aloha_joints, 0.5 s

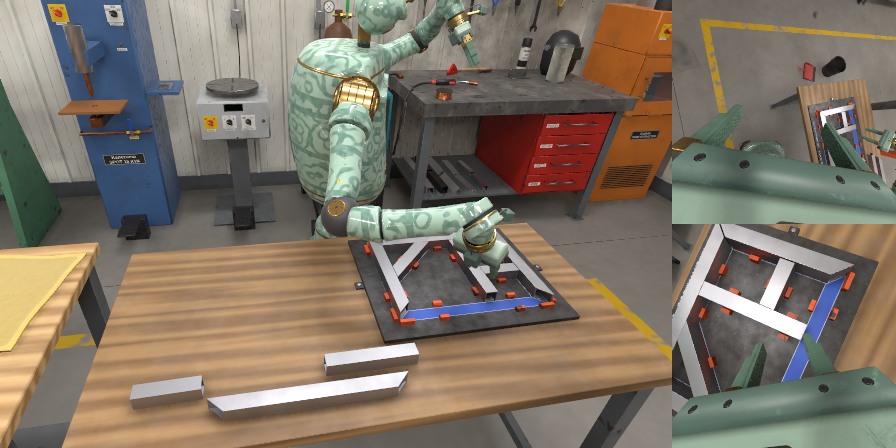R joints -4 55 19 100 113 -104 -22, 395 -461 113, 29 39 -88, 81 -59 0, 52. L joints 105 58 -55 126 -123 119 27, 407 209 456, 51 -26 -82, -10 -97 24, 110. Torso joints 388. Base. Camera 126 -1302 739, -9 84 -54, 99 13 3
[1.831, 1.014, -0.957, 2.192, -2.154, 2.072, 0.480, 1.00, -0.063, 0.967, 0.335, 1.742, 1.976, -1.821, -0.379, 0.47, 0.388, 0.000, 0.000, 0.000]

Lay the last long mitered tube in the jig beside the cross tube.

[1.828, 1.015, -0.959, 2.194, -2.156, 2.070, 0.481, 1.00, -0.416, 0.799, 0.753, 1.907, 1.733, -1.705, 0.002, 0.47, 0.389, 0.000, 0.000, 0.000]
